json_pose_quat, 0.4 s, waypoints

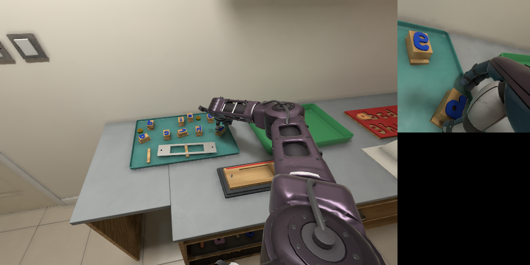R 538 -510 44, 6 2 -100, 28 -96 0, 54, tips 12 6 105, 20 73 105, 5 73 105, -8 34 55, -18 33 50. Base. Head -37 43. Camera 117 -54 577, 58 -44 -68, -60 -80 0
{"arm": {"position": [0.538, -0.510, 0.044], "rotation": [0.006, -0.990, -0.139, -0.032], "gripper": 0.054, "thumb": [0.012, 0.006, 0.105], "index": [0.020, 0.073, 0.105], "middle": [0.005, 0.073, 0.105], "ring": [-0.008, 0.034, 0.055], "little": [-0.018, 0.033, 0.050]}, "base": [0.000, 0.000, 0.000], "head": [-0.649, 0.751]}

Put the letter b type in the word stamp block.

{"arm": {"position": [0.538, -0.510, 0.029], "rotation": [0.005, -0.990, -0.139, -0.032], "thumb": [0.013, 0.005, 0.105], "ring": [-0.008, 0.033, 0.054], "little": [-0.018, 0.033, 0.049]}}
